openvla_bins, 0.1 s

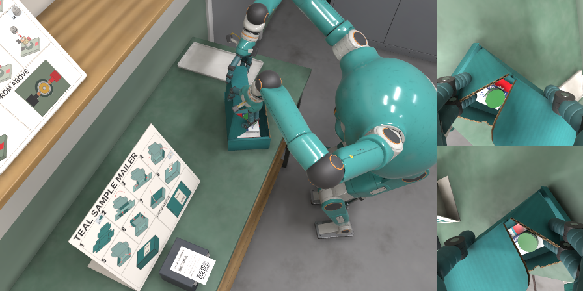R 61 -254 1399, -29 79 54, 50 -36 79, 84, tips 0 -51 146, 12 52 146, -12 48 147. L 67 -120 1305, -32 25 91, -55 -84 4, 83, tips 0 50 145, 12 -53 146, -12 -48 146. Base. Camera 1199, -4 -57 -82

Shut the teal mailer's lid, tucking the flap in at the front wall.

130 130 126 129 129 126 171 128 128 128 128 128 128 128 128 128 130 126 130 126 129 127 165 128 128 128 128 128 128 128 128 128 128 128 128
